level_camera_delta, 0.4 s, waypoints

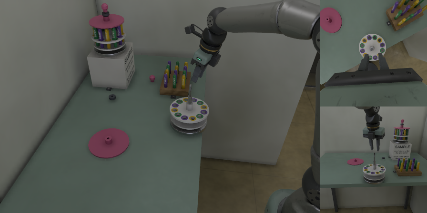R 123 542 850, -22 96 15, 56 0 83, 28. Base. Camera 767, -1 62 78, 100 2 0

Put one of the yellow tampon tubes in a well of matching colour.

R497469570500500499500 B500500500
